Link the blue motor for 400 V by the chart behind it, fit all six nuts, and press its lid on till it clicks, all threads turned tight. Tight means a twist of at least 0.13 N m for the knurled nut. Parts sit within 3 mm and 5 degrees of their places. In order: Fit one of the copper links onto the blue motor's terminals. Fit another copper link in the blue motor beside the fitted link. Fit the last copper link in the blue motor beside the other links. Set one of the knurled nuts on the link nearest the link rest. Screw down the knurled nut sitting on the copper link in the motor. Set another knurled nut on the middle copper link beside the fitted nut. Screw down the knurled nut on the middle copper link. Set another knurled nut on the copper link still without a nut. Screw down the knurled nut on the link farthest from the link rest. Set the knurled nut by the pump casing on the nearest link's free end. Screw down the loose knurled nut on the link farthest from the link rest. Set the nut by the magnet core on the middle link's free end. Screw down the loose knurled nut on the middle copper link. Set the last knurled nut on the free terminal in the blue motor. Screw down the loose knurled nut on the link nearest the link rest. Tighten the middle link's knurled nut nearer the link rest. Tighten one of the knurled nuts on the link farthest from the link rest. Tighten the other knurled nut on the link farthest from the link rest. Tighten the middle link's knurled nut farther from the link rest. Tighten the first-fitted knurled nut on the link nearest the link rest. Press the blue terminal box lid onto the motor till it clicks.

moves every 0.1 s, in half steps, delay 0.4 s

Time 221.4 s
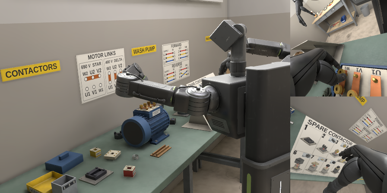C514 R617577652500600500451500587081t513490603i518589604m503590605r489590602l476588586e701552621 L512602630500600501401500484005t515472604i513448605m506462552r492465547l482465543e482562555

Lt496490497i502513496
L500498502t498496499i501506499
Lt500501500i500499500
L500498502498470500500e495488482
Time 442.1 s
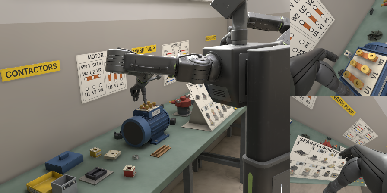C514 R617544653500600500451500587081t513490603i518589604m503590605r489590602l476588586e702519623 L494597620500600500553500415081t513510603i519411604m506411605r491466555l482467550e477533532

L407498431500486500500t500488500i500510500m500512500
L396518425500484500500t500493500i500510500m500512500
L393534423500484500500t500492500i500511500m500512500
L393540423500484500500t500493500i500500499m500501500
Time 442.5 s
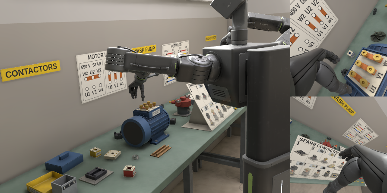C514 R617544654500600500450500587081t513490603i518589604m503590605r489590602l476588586e702519622 L489592616500600500557500418061t513496605i520423606m505421605r491466555l482467550e477532526

L393540423500484500500t501480496i500504499m500505498r500500499l500499499
L393540423498484502500t500498500i500503500m500503500r500501500l500500501
L395540423498484502500t501492498i500509499m500509498l500500499
L395540423498484502500t499508501i500501500m500501500r500500501l500500501
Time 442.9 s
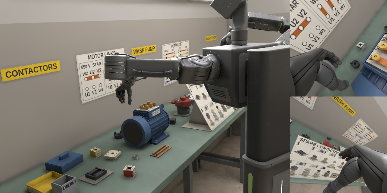C514 R617544653500600500450500587081t513490603i518589604m503590605r489590602l476588586e702519622 L469597603501600501564500423039t513484605i520433605m505433606r491466555l482467550e478539511

L393540423500484500500i501500500
L393540423500484500500t499507501m500498501
L393540423500484502500i500500501
L395540423500484502500
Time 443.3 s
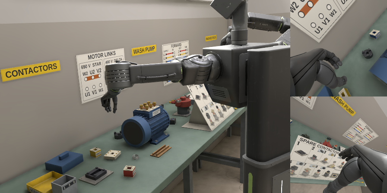C514 R617544653500600500450500587081t513490603i518589604m503590605r489590602l476588586e702519623 L452603591500600500571500430028t513479603i520438605m505439604r491466555l482467550e480544501

L395538423500484502500
L395538423500484502500
L395538423500484502500
L396540425500482502500
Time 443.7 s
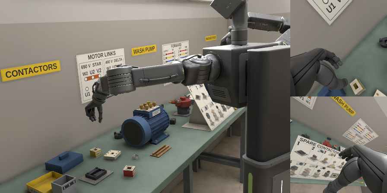C514 R617544653500600500451500587081t513490603i518589604m503590605r489590602l476588586e702519623 L434610578501600501577500436034t512484604i520437606m505437605r491466556l482467550e482547497

L396542426498482502500
L401546430498484502500
L421550445498488502500
L446548462500490502500
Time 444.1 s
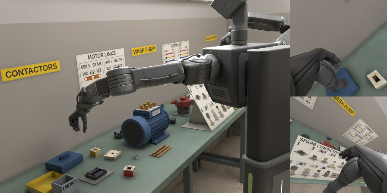C514 R617544653500600500450500587081t513490603i518589604m503590605r489590602l476588586e702519623 L418616567501600501582500442034t512484604i520437606m505438605r491466556l482467550e482547498

L473534480
hold
hold
L502500500
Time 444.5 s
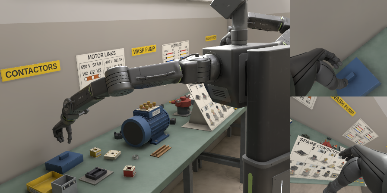C514 R617544653500600500451500587081t513490603i518589604m503590605r489590602l476588586e702519623 L404625557501600500586500449034t512484604i520437606m505438605r491466556l482467550e479549506

hold
hold
L502516502
L504532501
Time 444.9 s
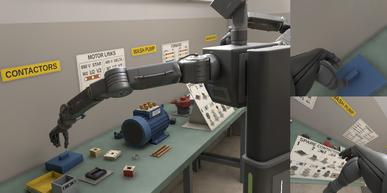C514 R617544653500600500451500587081t513490603i518589604m503590605r489590602l476588586e702519622 L403627556500600501587500450034t512484604i520437606m505438605r491466556l482467550e479550508

L506550501
L504558501
L504554499
L502544498
L504528497
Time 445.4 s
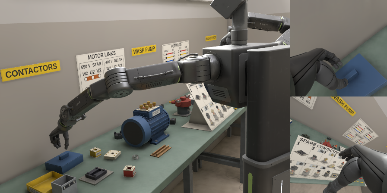C514 R617544653500600500451500587081t513490603i518589604m503590605r489590602l476588586e702519623 L403631557500600500587500450034t512484604i520437606m505438605r491466556l482467550e478551510

hold
L502502500
Li500500499
hold
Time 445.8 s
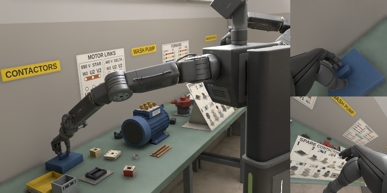C514 R617544653500600500451500587081t513490603i518589604m503590605r489590602l476588586e702519623 L403639557500600501587500450034t512484604i520437606m505438605r491466556l482467550e478555514

hold
hold
hold
L502498500
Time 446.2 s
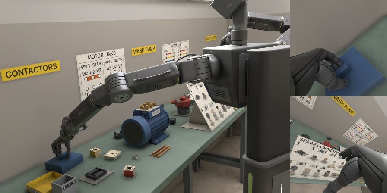C514 R617544653500600500451500587081t513490603i518589604m503590605r489590602l476588586e702519623 L403640557500600500587500450034t512484604i520438605m505438605r491466556l482467550e478556514

hold
hold
Lt500495500i500504500m500505500
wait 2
Lt500496500i500504500m500505500
L502498500t500496500m500505500
Li500503500
Lt500496500i500504500m500505500
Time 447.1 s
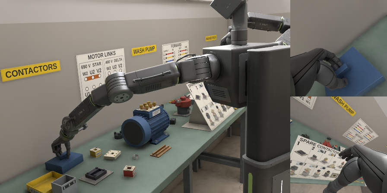C514 R617544653500600500451500587081t513490603i518589604m503590605r489590602l476588586e702519623 L403640557500600500587500450027t512481604i520441605m505442605r491466556l482467550e478556514

Lt500496500m500505500
Lt500495500i500504500m500505500
Lt500495500i500504500m499500500
Lt500495500m500499500
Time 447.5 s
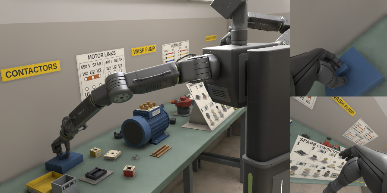C514 R617544653500600500451500587081t513490603i518589604m503590605r489590602l476588586e702519623 L403640557500600500587500450019t512478604i520445605m505447605r491466556l482467550e478556514

Lt501500500i500504501
Lt501496499i500501500m500503499
Lt501491497i499504498m500506498r500500498l500500499
Lt501485495i499506497m499508497l501500498
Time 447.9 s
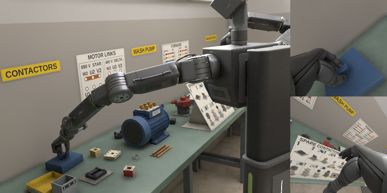C514 R617544653500600500451500587081t513490603i518589604m503590605r489590602l476588586e702519623 L403640557500600500587500450013t512474605i520449605m505449606r491466556l482467550e478556514

Lt501484495i499507497r500500497
L502486500m500507497l501500498
L502464500r500500498l501500498
L507430503m500508497r500500498
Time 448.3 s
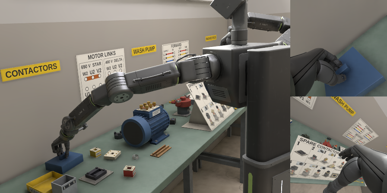C514 R617544653500600500451500587081t513490603i518589604m503590605r489590602l476588586e702519623 L403640557500600500587500450010t513472604i520450605m505450605r491466554l482467549e478556514

L515394506r500500498l500500498
L533372517
L553370531500502500500r500500498l500500498
L574384548
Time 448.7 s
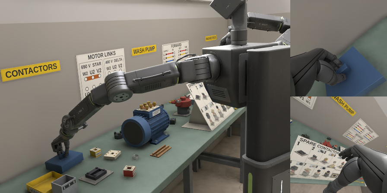C514 R617544653500600500451500587081t513490603i518589604m503590605r489590602l476588586e702519623 L403634557500600500587500450010t512472604i520450605m506450606r492466552l483467547e478553512

L590402559
L599416570500502500500r500499498l500499499
L608426573
L610432577500504500500
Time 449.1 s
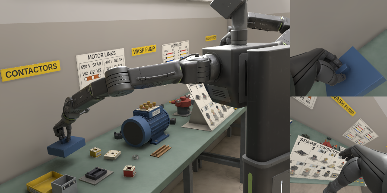C514 R617544653500600500451500587081t513490603i518589604m503590605r489590602l476588586e702519622 L410617561500600500586500449010t512472604i520450605m506450606r492466550l482467545e481548500

L614436576
L614438576m499508496r500499499l500499499
L614438576
L614438576502504500500
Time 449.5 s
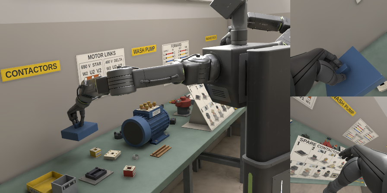C514 R617544653500600500451500587081t513490603i518589604m503590605r489590602l476588586e702519623 L428604574500600500586500449010t512472604i520450605m506450606r492465548l482466544e483547496

L614438576
L614438574e484472557
L614438574500502498500e481464565
L614436576500504498500
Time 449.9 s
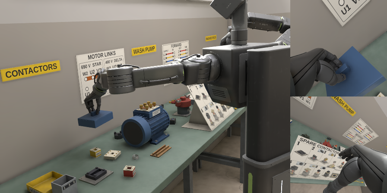C514 R617544653500600500451500587081t513490603i518589604m503590605r489590602l476588586e702519623 L444595585499600500585501448010t512472605i520450605m505450606r492465547l482465543e481545499

L614438574
L614438574e492436594
L612438574e501416599
L612438574500502500500e513396603
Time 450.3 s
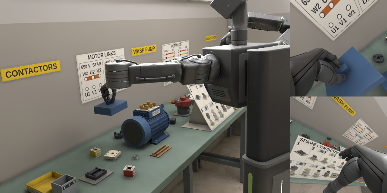C514 R617544653500600500451500587081t513490603i518589604m503590605r489590602l476588586e702519623 L462586598500600501585501447010t512472605i520450605m505450606r492465547l482465543e478541508

L612438572e528388605
L612452572500504500500e544382607
L610476571e559386611
L594518561e556418605
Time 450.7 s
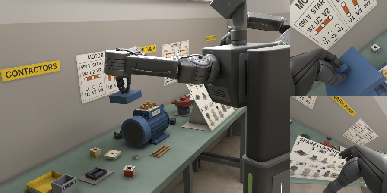C514 R617544653500600500451500587081t513490603i518589604m503590605r489590602l476588586e702519623 L483575612500600501584500445010t512472605i520450605m505450606r492465547l482465543e478529524

L569566542500502500500e538468591
L540594524e517510572
L518596510e501530550
L506572501e497530533
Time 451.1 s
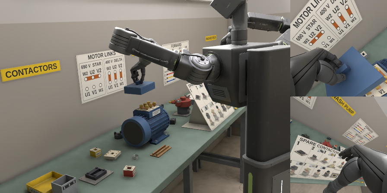C514 R617544653500600500451500587081t513490603i518589604m503590605r489590602l476588586e702519623 L500573623499600500583501444010t512472605i520450605m505450606r492465547l482465543e486511541

L501540496e496518515
hold
hold
L502498498
